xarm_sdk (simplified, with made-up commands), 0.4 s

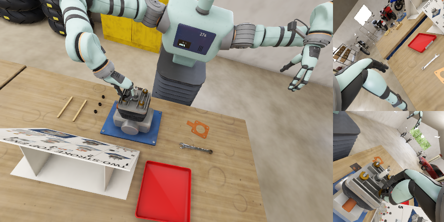R 515 -227 226, 0 3 -100, 3 100 3, 6, tips 14 30 104, 20 49 105, 5 48 105. L 391 328 397, 0 0 -100, -100 0 0, 81, tips 13 10 103, 18 -89 104, 3 -90 105. Base. Camera 868 -107 665, -60 8 -79, -14 97 20
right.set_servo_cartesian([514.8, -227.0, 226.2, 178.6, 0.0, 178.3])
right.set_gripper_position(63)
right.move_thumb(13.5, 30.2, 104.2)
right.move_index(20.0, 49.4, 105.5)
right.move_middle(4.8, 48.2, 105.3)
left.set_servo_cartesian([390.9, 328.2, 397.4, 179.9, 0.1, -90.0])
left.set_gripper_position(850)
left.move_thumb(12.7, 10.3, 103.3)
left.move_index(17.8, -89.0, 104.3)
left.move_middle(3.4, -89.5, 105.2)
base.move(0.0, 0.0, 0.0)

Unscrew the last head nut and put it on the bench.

right.set_servo_cartesian([515.4, -225.5, 226.5, 174.5, -0.3, 229.7])
right.set_gripper_position(0)
right.move_thumb(12.4, 39.7, 101.0)
right.move_index(18.8, 44.0, 103.5)
right.move_middle(4.6, 42.6, 102.8)
left.set_servo_cartesian([391.7, 328.9, 396.8, 179.9, 0.0, -90.0])
base.move(0.0, 0.1, 0.0)
